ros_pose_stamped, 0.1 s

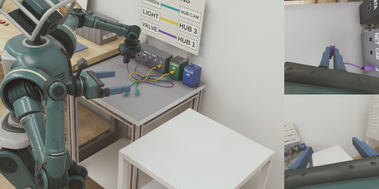R 376 -271 427, 86 50 -7, 50 -86 8, 110. L 330 593 64, -19 32 -93, 85 53 1, 11. Base. Camera 489 -1444 1100, -3 85 -52, 100 7 6
right_pose: {position: {x: 0.3759, y: -0.2712, z: 0.4271}, orientation: {x: -0.698, y: -0.217, z: -0.665, w: 0.149}}
right_gripper: {position: 0.1100}
left_pose: {position: {x: 0.3300, y: 0.5929, z: 0.0643}, orientation: {x: -0.474, y: -0.860, z: -0.098, w: 0.162}}
left_gripper: {position: 0.0115}
base: {forward: 0.0000, left: 0.0000, turn_left: 0.000}

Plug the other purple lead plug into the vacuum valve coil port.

right_pose: {position: {x: 0.3758, y: -0.2712, z: 0.4269}, orientation: {x: -0.698, y: -0.217, z: -0.665, w: 0.150}}
left_pose: {position: {x: 0.3532, y: 0.5692, z: 0.0743}, orientation: {x: -0.592, y: -0.783, z: -0.120, w: 0.147}}
left_gripper: {position: 0.0003}
base: {forward: -0.0001, left: -0.0001, turn_left: 0.000}
